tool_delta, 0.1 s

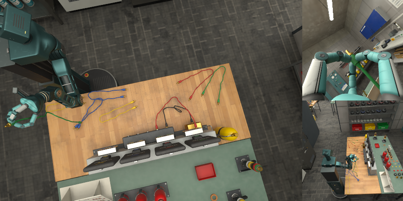R -616 750 3, -49 -36 -79, -37 91 -19, 14, tips 0 -12 133, 14 8 137, -15 9 137. Base. Camera 1482, 0 99 14, 100 0 0

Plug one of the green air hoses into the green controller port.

R500500500500500500486t500500501i488496491m513495490
